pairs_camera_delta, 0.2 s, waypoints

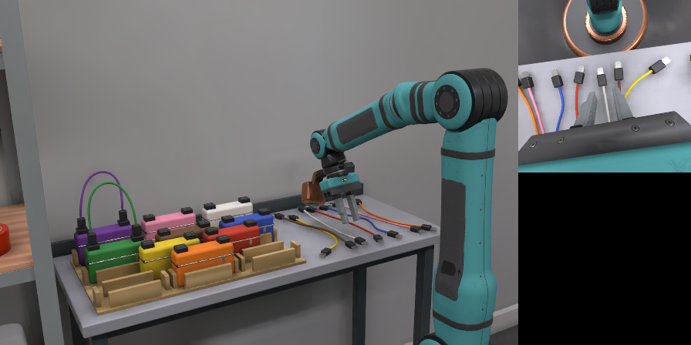R 258 129 1661, 27 96 -12, -83 17 -53, 30. Base. Camera 645, -3 -96 -27

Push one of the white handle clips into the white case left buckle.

position x=+4 y=+3 z=+3 rotation rx=-0.2 ry=-0.3 rz=-0.6 | base forward=+0 left=+0 turn_left=+0.0
